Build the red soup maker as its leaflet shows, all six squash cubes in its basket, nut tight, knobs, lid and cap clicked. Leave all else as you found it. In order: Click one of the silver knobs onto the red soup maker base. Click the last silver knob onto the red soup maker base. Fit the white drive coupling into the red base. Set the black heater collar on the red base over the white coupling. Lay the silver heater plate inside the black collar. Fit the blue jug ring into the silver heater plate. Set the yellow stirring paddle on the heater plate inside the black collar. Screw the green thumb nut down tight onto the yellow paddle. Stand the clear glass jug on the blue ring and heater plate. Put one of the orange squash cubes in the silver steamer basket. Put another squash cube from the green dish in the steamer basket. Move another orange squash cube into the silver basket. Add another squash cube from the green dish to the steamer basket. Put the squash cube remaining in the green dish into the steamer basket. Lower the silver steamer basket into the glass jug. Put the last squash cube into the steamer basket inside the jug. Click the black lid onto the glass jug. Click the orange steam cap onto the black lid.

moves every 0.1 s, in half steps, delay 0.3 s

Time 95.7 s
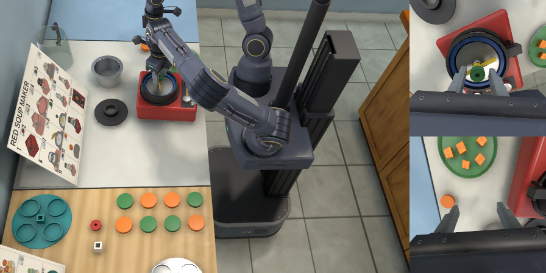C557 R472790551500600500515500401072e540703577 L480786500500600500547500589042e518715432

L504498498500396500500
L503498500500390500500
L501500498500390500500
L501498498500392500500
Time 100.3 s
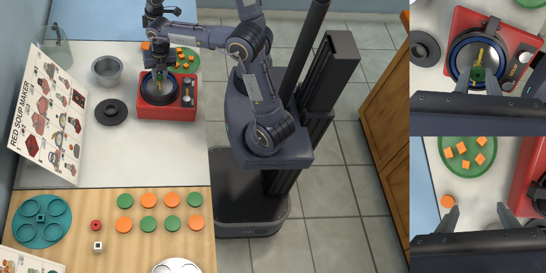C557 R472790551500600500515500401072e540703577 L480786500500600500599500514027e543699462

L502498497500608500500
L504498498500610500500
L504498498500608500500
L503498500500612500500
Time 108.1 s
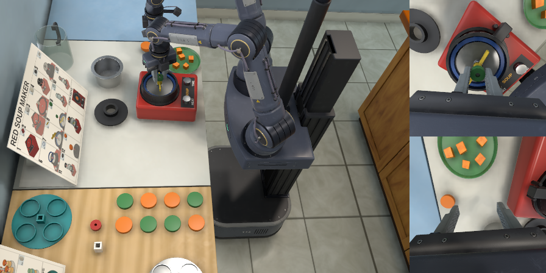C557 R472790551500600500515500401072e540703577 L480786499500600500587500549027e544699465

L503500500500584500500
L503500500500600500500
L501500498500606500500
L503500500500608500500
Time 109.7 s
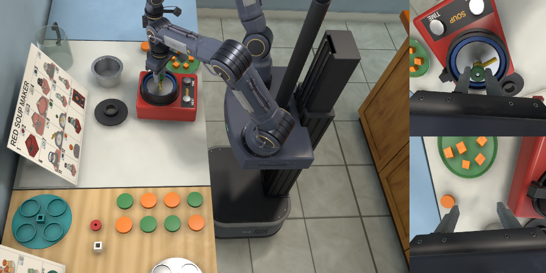C557 R472790551500600500515500401072e540703577 L480786500499600500442500418027e533702447

L502500497500612500500
L502500497500610500500
L502500497500608500500
L502500497500610500500
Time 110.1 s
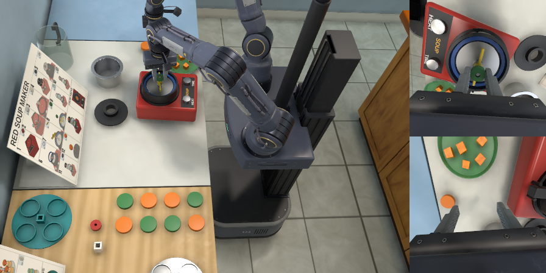C557 R472790551500600500515500401072e540703577 L480786500500600500401500486027e529705442

L504500498500612500500
L504500501500614500500e474524481
L506500499500610500500
L504500498500612500500
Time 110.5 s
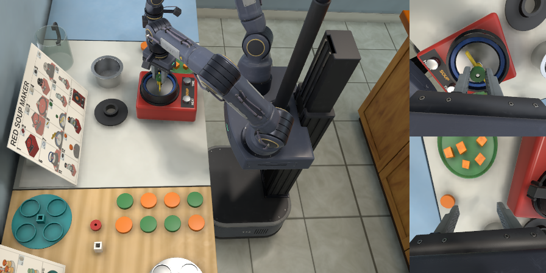C557 R472790551500600500515500401072e540703577 L480786499500600500428500569028e524708437

L504500498500612500500
L504500498500608500500
L504500498500590500500
L502500497500568500500
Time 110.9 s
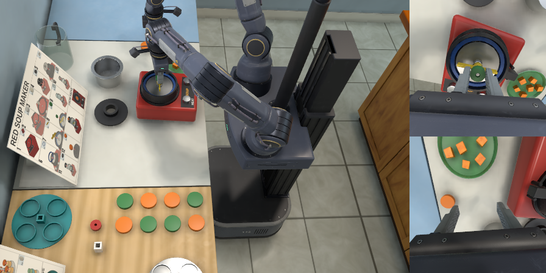C557 R472790551500600500515500401072e540703577 L480786500500600500499500600027e520713433

L501500498500536500500
L501500498
hold
hold
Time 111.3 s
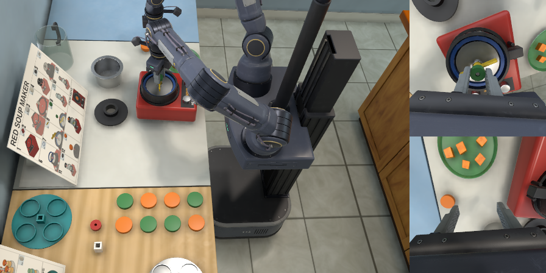C557 R472790551500600500515500401072e540703577 L480786499500600500546500589027e518715432

L501500498500502500512
hold
hold
L503500500
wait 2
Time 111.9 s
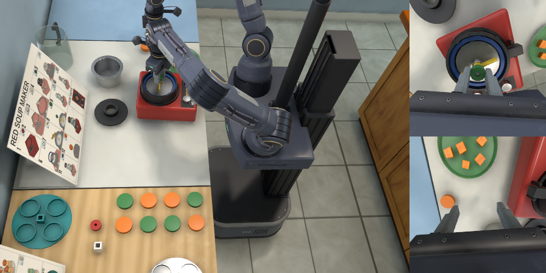C557 R472790551500600500515500401072e540703577 L480786499500600500547500588039e517716432

R494490498500500503505 L503486500
R478472499500502507500 L501462498500498500500
R454462498499502512500 L501448486500482500500
R424460498498502516500 L500450463500456500500
R401466495498504523500 L500464440500432500500
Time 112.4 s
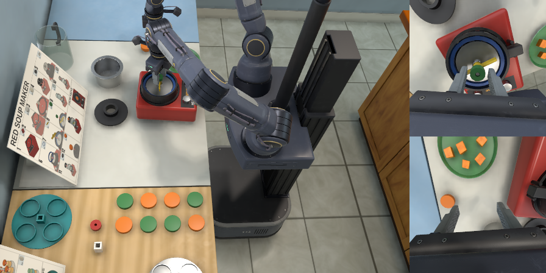C557 R471789551499600500514500401072e540703577 L480785500500600500548500588039e518715432

R392472497497506528500 L500482427500416500500
R387476497497506530500 L501492423500406500500
R386480499498506533500 L500500427500402500500
R386482499498506536500e456528495 L499504434500404500500
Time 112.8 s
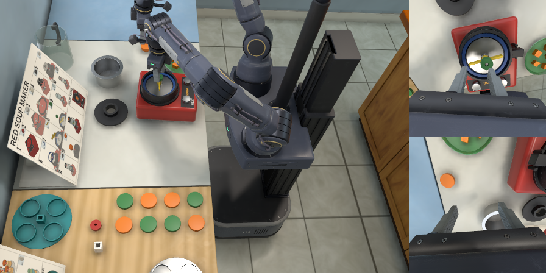C557 R453781550485599498512500401077e533706575 L479776491500600500512500599039e526709426

R386482499498506539500e456530495 L500506437500404500500
R383484499498508539500 L503506437498402499500
R384484498498508539500 L501508438498402499500
R381486498498506539500 L500510437500400500500
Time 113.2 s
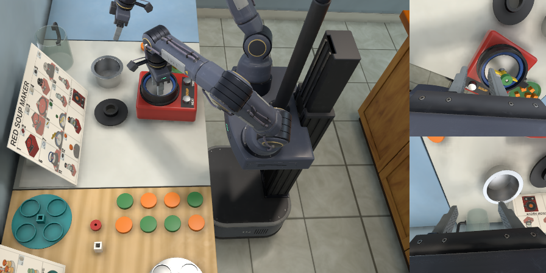C557 R432778550466594497508500400077e526710574 L479776477500600501452500588039e533705421

R383486499500506537500 L501512436500400500500
R384488501501506536500 L499514434500402500500
R387492500502506534500 L499516434498404499500
R388500499502506531500 L500522430498404499500
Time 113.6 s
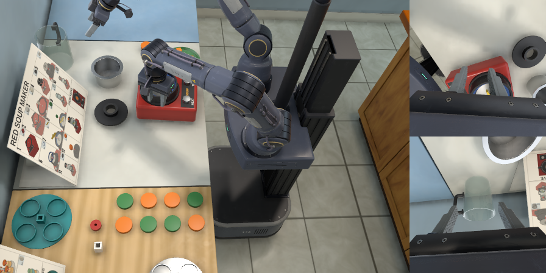C557 R406775550442581498503500400077e516717571 L479778464500600501405500533039e540701418

R394506498500504527500 L500532430500406500500
R418514499500502520500 L502538441499422502500
R449524502501502516500 L502538461499446502500
R474520501 L502528481500468500500
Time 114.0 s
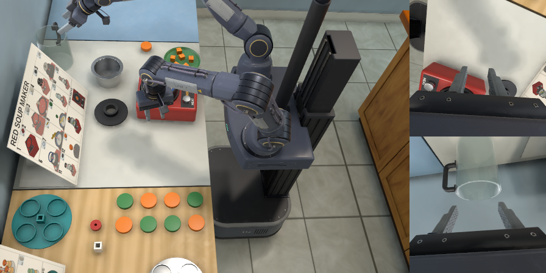C557 R382774549425566501499500400077e503730563 L479782450501600500408501462039e546699416

L502514494500486500500
hold
R504498501 L503498500
hold
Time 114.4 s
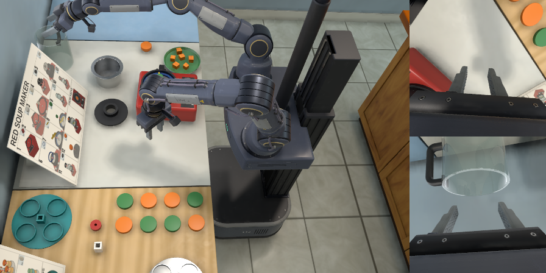C557 R369778549418558502497500400077e495744556 L478790441500600500433500425039e546699415

hold
hold
L500500503
hold
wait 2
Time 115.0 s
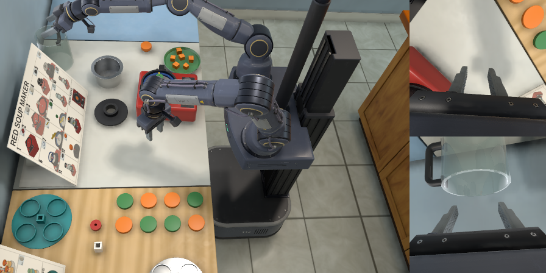C557 R369779549418558502497500400077e495744557 L479790441500600500433500425039e546699415

R503512500
R503528500
R503538500
R503536500
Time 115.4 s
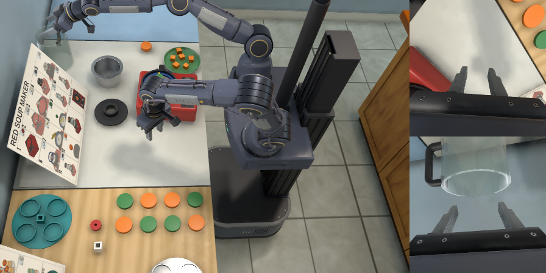C557 R369779549418557502497500400077e495744556 L478790441500600500433500425039e546700415

R503534500
R503530500500500500517
R503514500
hold
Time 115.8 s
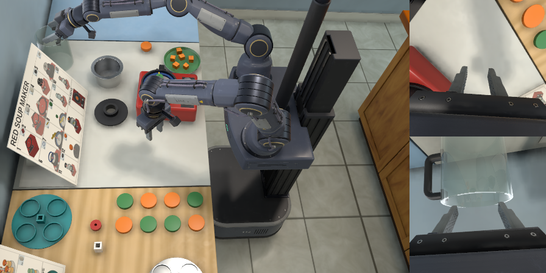C557 R368787549418558502497500400077e494745557 L478790441500600500433500425039e546700415

hold
hold
hold
R504498501
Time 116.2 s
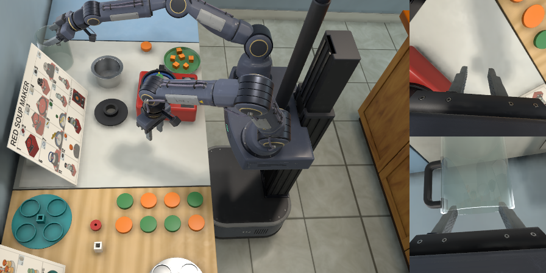C557 R368790549418558502497500400088e494747557 L478790441500600500433500425039e546700415

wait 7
R506476499500502500507
R510450497
R527418488e521448508
R550412477
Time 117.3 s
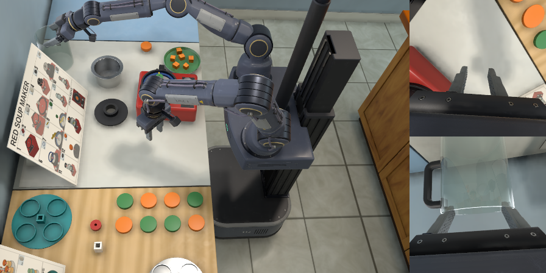C557 R368790549418558502497500400089e494746557 L478790441500600500433500425039e546700415

R570416467
R580428463
R586438459500502503500
R590444457
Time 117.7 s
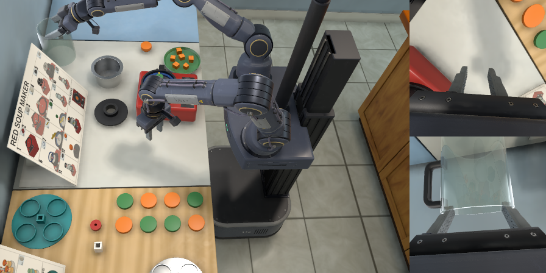C557 R377774545419558503496500400090e502730560 L478790441500600500433500425039e546699415

R592450457
R594454458500502500500
R595456457e568446493
R594458455
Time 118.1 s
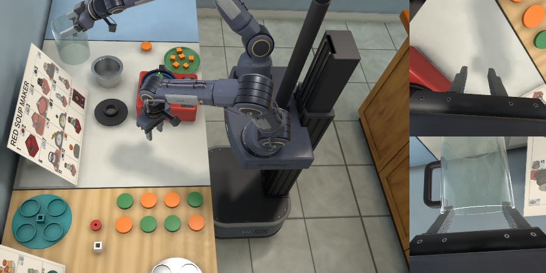C557 R396762537418557504495500400090e517711558 L478790441500600500433500425039e546699415

R596460455502502501500
R596464455
R595464454
R596464455
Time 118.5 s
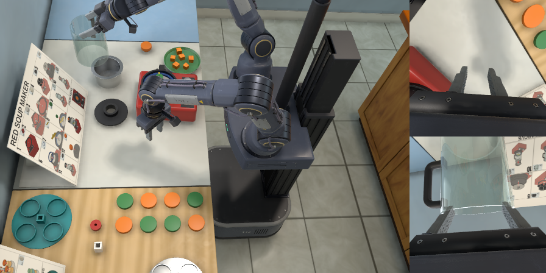C557 R416755528418558505494500400090e533700557 L478790441500600500433500425039e546699415

R599466455500502500500
R596468455
R598470453
R598470453500502503500
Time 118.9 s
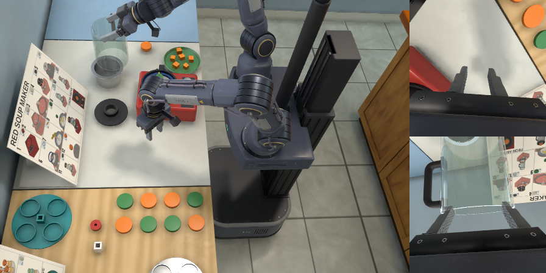C557 R437748519419558506492500400090e547694558 L478790441500600500433500425039e546700415

R598472453
R598476453
R595484457
R588492459500500500500
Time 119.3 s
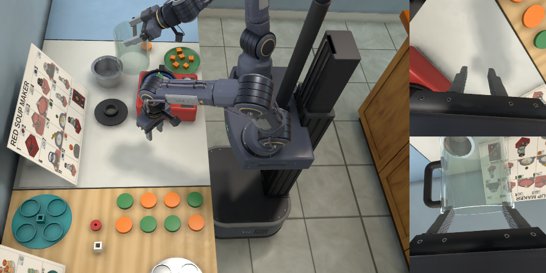C557 R455743510419558507491500400090e555692560 L478790441500600500433500425039e546700415

R566504469
R540514480 L502498501
R517510490
R508502496
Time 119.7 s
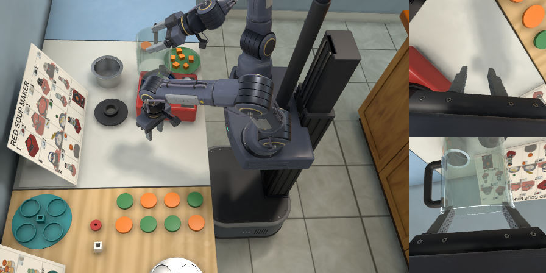C557 R474741502419558507491500400090e562692562 L478790441500600500433500425039e545700415

hold
hold
R504518495509500502500
R502538491516500499500
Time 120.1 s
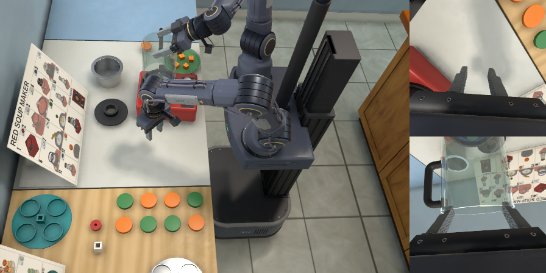C557 R477744500419558507491500400090e562691562 L478790441500600500433500425039e545700416

R503546490516500499500
R502536494510500500500
R504524498506500499500
R503512500503500500500
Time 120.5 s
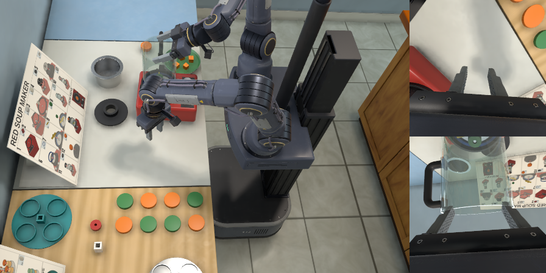C557 R477751498419557512491508401090e558691557 L478790441500600500433500425039e545700416

R504502498
R502498494
R502496491
R502496491
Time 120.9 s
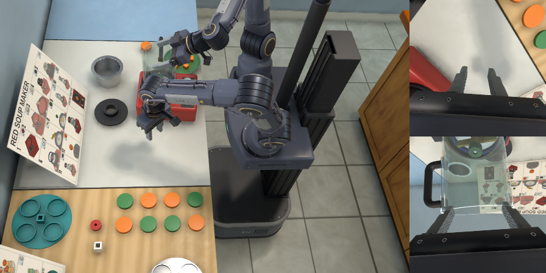C557 R477755498419557513491510401090e556691555 L478790441500600500433500425039e545700416

R504498501494500501500
R506500512489500502500
R506502519486500502500
R504504518488500503500
